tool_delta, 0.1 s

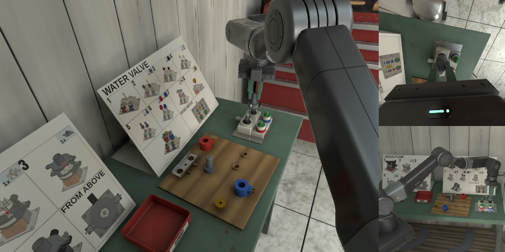R 187 484 765, 0 100 0, 97 0 -25, 17. Camera 596, -4 62 78, 100 7 0

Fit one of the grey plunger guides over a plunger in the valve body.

R500500518500500500484
